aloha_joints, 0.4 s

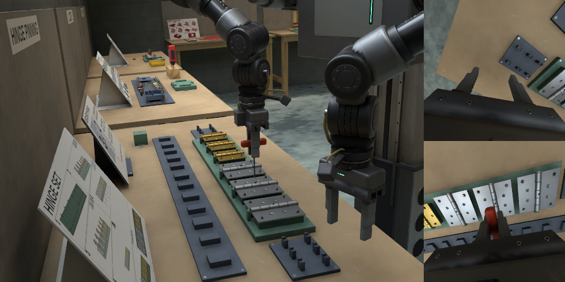R joints 98 1 -127 116 -53 -7 -141, 388 -69 128, 0 0 -100, 34 94 -1, 15. L joints 92 40 -124 107 -58 -7 -26, 466 306 104, 0 0 -100, -1 -100 0, 66. Torso joints 922. Base. Camera 1050 781 514, -51 -80 -31, -83 55 -6
[1.609, 0.696, -2.159, 1.872, -1.021, -0.128, -0.447, 0.60, 1.717, 0.024, -2.213, 2.024, -0.931, -0.123, -2.462, 0.14, 0.922, 0.000, 0.000, 0.000]

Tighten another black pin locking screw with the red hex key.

[1.609, 0.697, -2.159, 1.871, -1.020, -0.128, -0.448, 0.60, 1.706, 0.010, -2.217, 2.017, -0.933, -0.138, -2.462, 0.00, 0.922, 0.000, 0.000, 0.000]
